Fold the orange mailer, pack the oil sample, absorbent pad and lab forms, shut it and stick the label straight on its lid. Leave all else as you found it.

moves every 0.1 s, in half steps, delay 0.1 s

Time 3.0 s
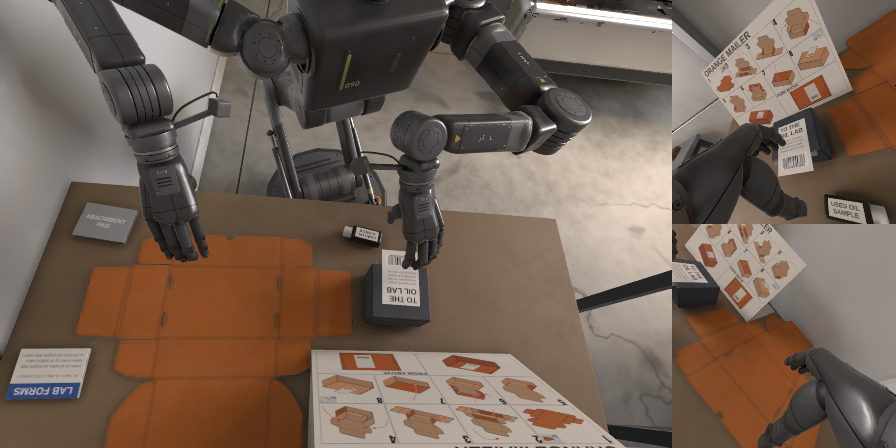C565 R447651316498600500526500403096t515488623i521606624m504606625r487607622l472604602e403592408 L542664319500600500475500597077t515500624i521408626m504407625r488407622l472404606e612627364

R398548533499522504500 L406520563500530500500t500481500i500509500m500505500r500505500l501506503e447504481
R396548532500524506500 L426524554500536500500t500497500i500503500
R395548531499524507500 L455528543500538503500t500489499i500506500l500503501
R398546531499522507500 L501530520500540503500t500506499i500499500m500502500
R396546529500522506500 L535530503501540501500
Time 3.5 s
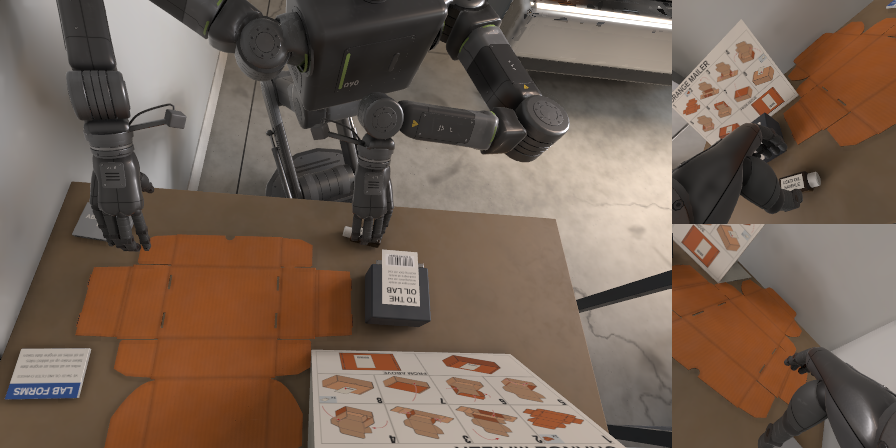C565 R424662323495600499509500400096t515488623i521606624m504606625r487607622l472604602e406592419 L526670331500600500501500600060t515488625i521415626m504412625r488412622l473411609e605629362

R396546529500522506500 L548522493500534500500
R399546529500522506500 L538516492500524500500
R406544528500520506500 L521508495
R419536523500518506500
R451522515
